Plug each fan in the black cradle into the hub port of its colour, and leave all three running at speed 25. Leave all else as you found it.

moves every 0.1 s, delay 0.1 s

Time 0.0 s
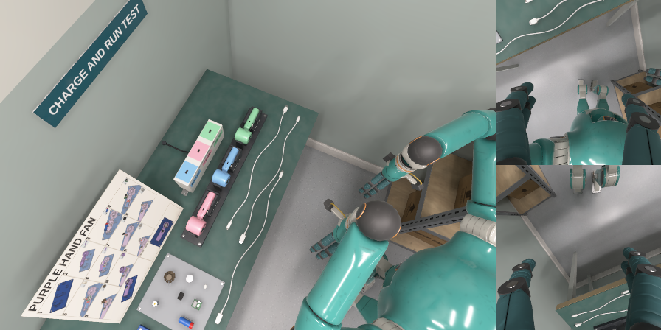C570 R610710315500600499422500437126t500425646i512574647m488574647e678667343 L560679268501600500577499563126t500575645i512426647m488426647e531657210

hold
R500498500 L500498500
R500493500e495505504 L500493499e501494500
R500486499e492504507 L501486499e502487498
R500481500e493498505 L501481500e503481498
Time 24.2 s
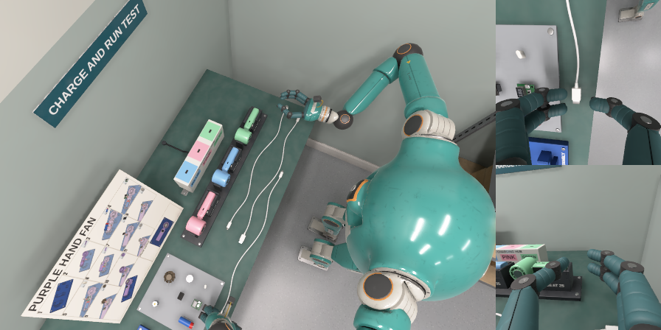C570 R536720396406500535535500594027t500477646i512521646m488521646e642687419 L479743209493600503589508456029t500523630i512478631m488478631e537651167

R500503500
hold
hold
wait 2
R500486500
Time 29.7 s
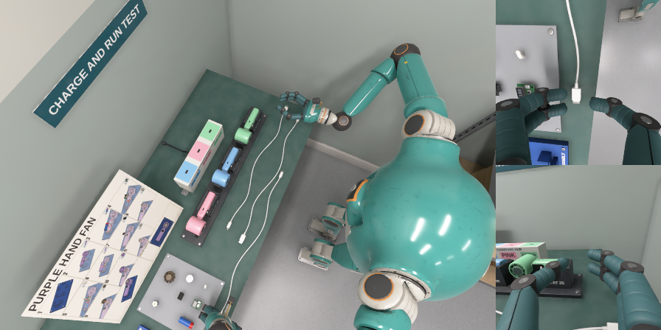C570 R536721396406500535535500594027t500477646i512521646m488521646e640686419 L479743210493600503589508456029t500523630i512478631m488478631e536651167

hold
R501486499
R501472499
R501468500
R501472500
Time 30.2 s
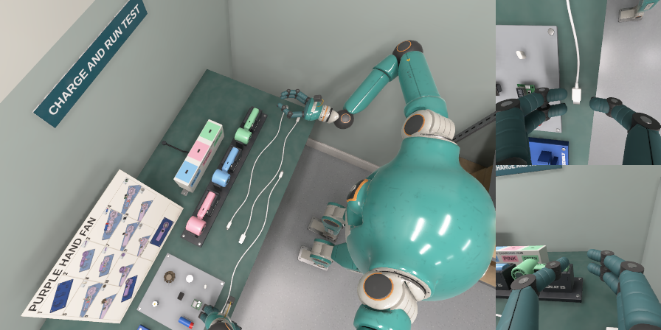C570 R536713396406500535535500594027t500477646i512521646m488521646e641679420 L479743210493600503589508456029t500523630i512478631m488478631e536651167

R500483500
hold
hold
R500500500
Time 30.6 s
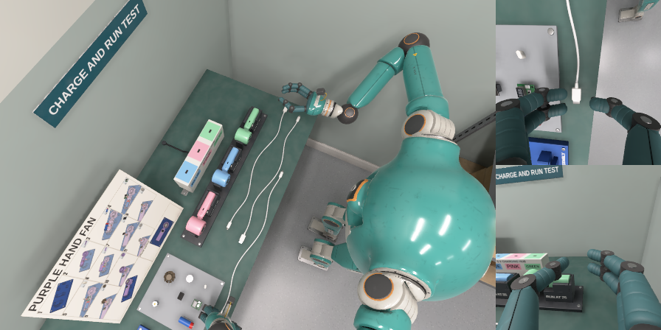C570 R536707396406500535535500594027t500477646i512521646m488521646e642676420 L479743210493600503589508456029t500523630i512478631m488478631e536651167

hold
R500507500
R499521501
R499533501
R500534500
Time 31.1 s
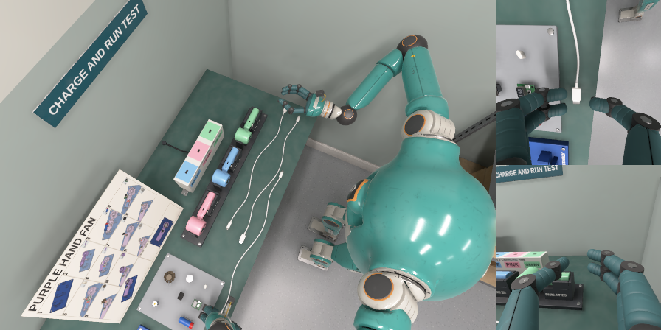C570 R536713396406500535535500594027t500477646i512521646m488521646e641682420 L479743209493600503589508456029t500523630i512478631m488478631e536651167

R500521500
hold
R500501500
hold
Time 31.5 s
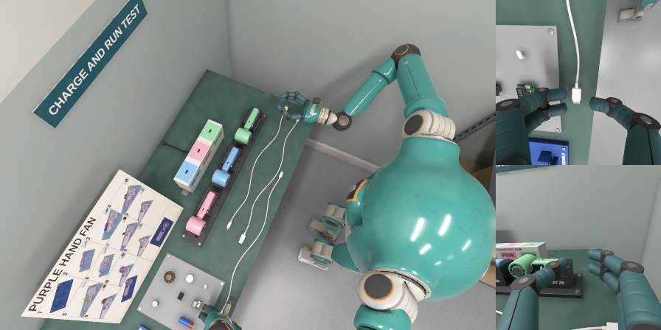C570 R536721396406500535535500594027t500477646i512521646m488521646e641687419 L479743209493600503589508456029t500523630i512478631m488478631e536651167

hold
R500500498
R497499488500495500500e502504499
R492499472500487501500
R490499458500480501500
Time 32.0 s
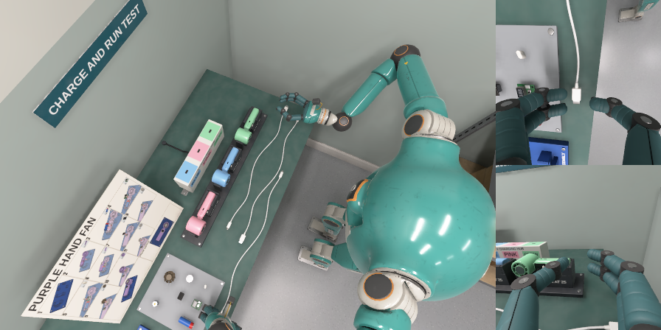C570 R535721392404500529529500596027t500477646i512521646m488521646e641688419 L479743210493600503589508456029t500523630i512478631m488478631e536651167

R492499452500477500500
R496501456500479499500
R499502470500486499500
R500501487501493500500
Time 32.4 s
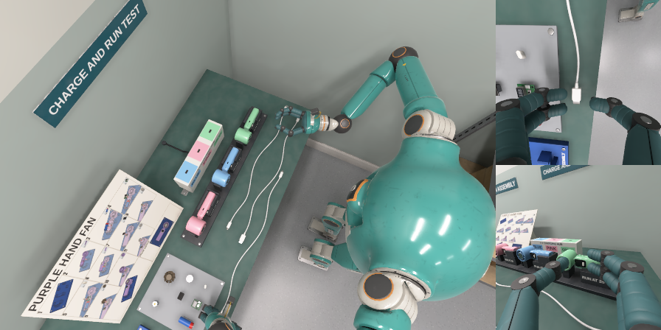C570 R532721371400500498498500600027t500477646i512521646m488521646e640690419 L479743210493600503589508456029t500523630i512478631m488478631e536651167

hold
hold
hold
L498509501500499500500
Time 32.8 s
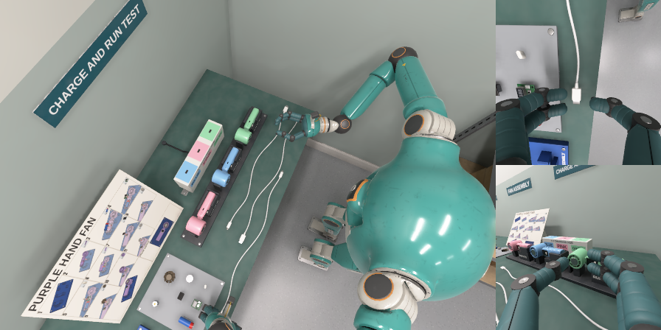C570 R532721370400500495495500600027t500477646i512521646m488521646e640689419 L479743210493600503589508456029t500523630i512478631m488478631e536651167

L496518502501497500500
L497519501
L498515500500499500500
L499511501
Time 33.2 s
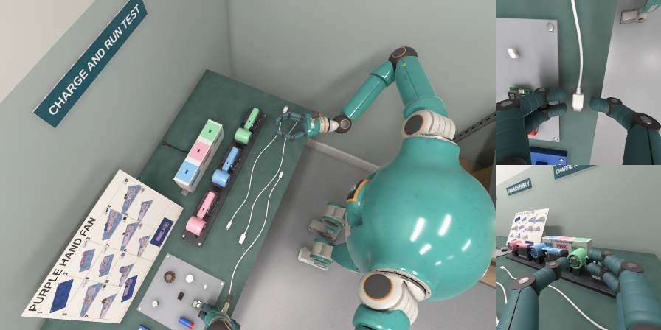C570 R532721370400500496496500600027t500477646i512521646m488521646e640689419 L478749210493600504591508458029t500523630i512478631m488478631e534656167

L500507501
L500505500
hold
hold
L501503501t500496501i500505500m500505500
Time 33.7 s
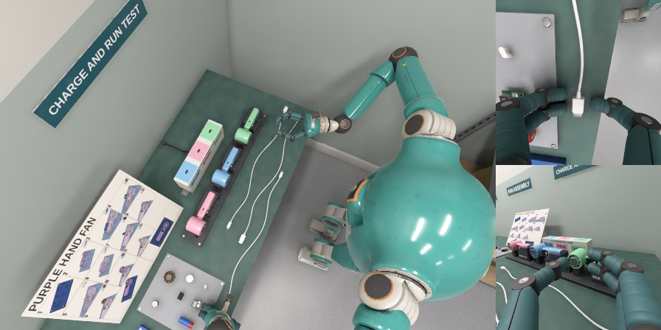C570 R532721370400500496496500600027t500477646i512521646m488521646e640689419 L478751210492600504591508459028t500523629i512478630m488478631e533656168

L501501501500499499500
Li500505500m500505500
Lt500497501i500505500m500505500
Li500505500m500505500
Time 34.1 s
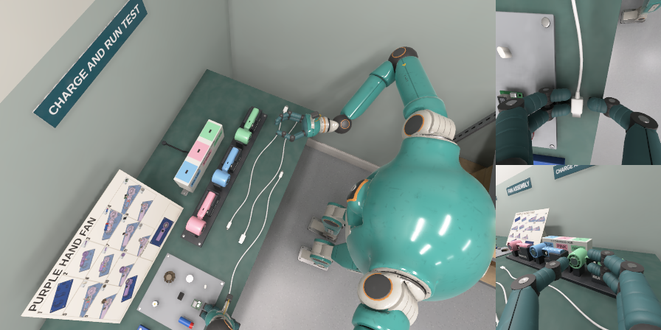C570 R532721370400500496496500600027t500477646i512521646m488521646e640689419 L478751210493600503591507459020t500520629i512483630m488483631e533656168

L499502501t500497500i500505500m500505500
Lt500496500i500505500m500505500
R499500500 Li500505500m500505500
Lt500501501i500505500m500500499
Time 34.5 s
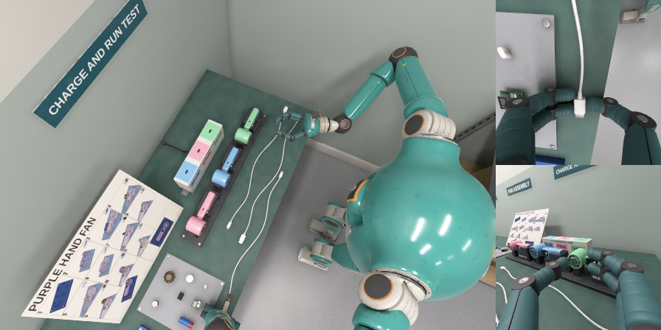C570 R532721370400500496496500600027t500477646i512521646m488521646e640689419 L478751210493600503591507459012t500517629i512489631m488488631e533657168

Li500505500m500499500
Li500505500
L500502500t500498500i500501499m500502499
Lt500494498i500502498m500505498
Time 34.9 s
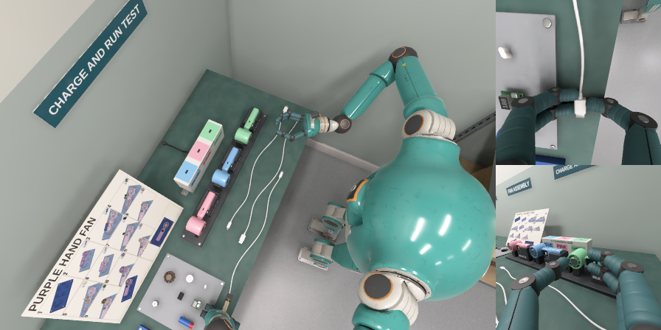C570 R532721370400500496496500600027t500477646i512521646m488521646e640689419 L478751210493600503591508459011t500518629i512493631m488487631e533657168

Lt500490496i500505496m500509496
Lt500490496i500507496m500509496
Lt500490496
hold
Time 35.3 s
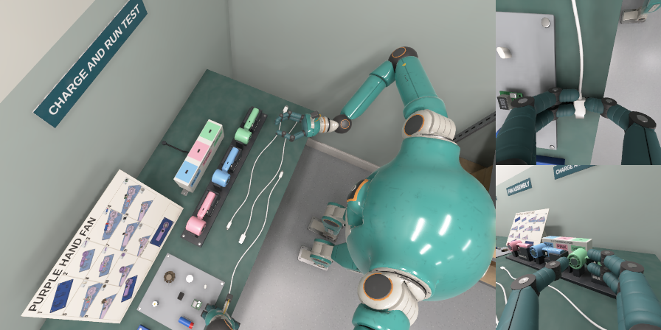C570 R532721370400500496496500600027t500477646i512521646m488521646e640689419 L478751210493600503591508459008t500516628i512493630m488489630e533657168

L500499500
L500495500m500509496
L499489500
L500483500
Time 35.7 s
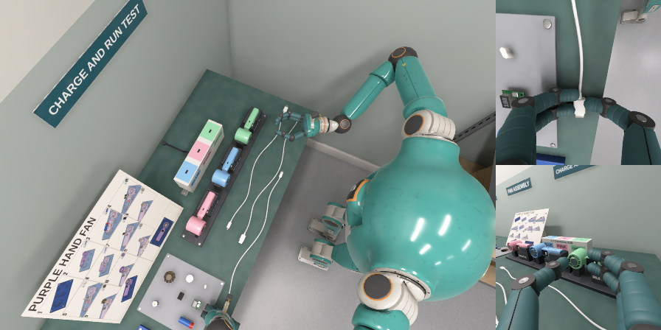C570 R532721370400500496496500600027t500477646i512521646m488521646e640689419 L478749210493600504591508459008t500516629i512493630m488489631e534655167

L500481500
L500482500
L500488500
L500495500
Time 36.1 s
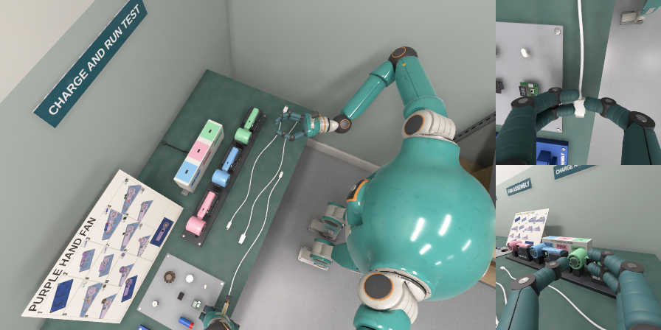C570 R532721370400500496496500600027t500477646i512521646m488521646e640689419 L478742210493600504591508459008t500516629i512493630m488489631e536652167

L500498500
hold
hold
hold
Rt500492500i500509500m500509500 L503485505501502504500
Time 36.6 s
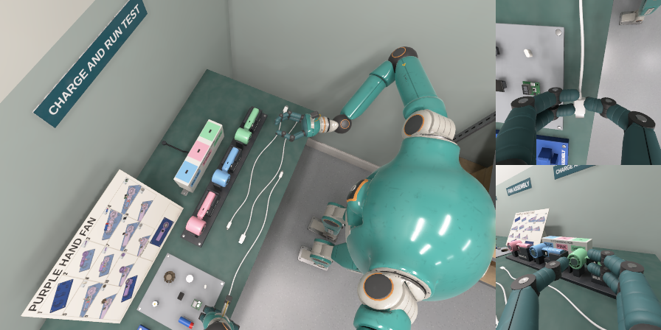C570 R532721370400500496496500600027t500477646i512521646m488521646e640689419 L478741210493600504591508459008t500516629i512493630m488489631e536652167

Rt500491500i500510500m500510500 L506467511503505509500
Rt500492500 L509450516505507514500
L511440522506508516500
L513439531505509517500e536472496
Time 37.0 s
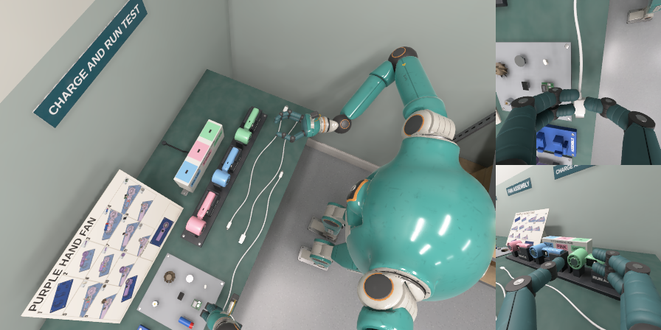C570 R532721370400500496496500600044t500469646i512530647m488530647e640689419 L481724216478597510585524453008t500516629i512493630m488489631e549638165

L512442539505510518500e528484496
L511447547504511518500
L510452553503511517500
L510456558502510517500
